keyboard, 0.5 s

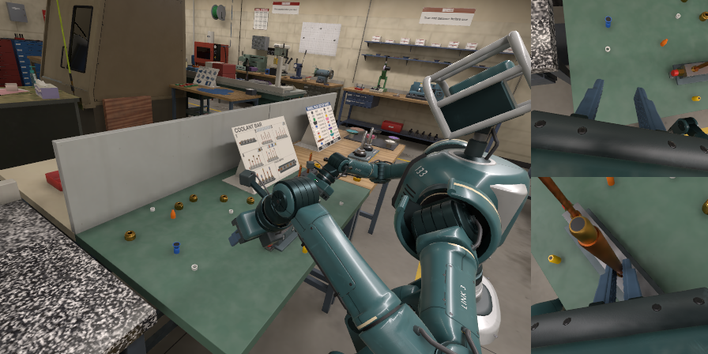R 180 507 886, -58 76 -29, -46 -1 89, 11. L -7 379 506, -37 78 49, 80 0 60, 45. Base. Camera 586, 4 42 91, 99 -10 0

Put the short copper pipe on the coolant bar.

R> z27
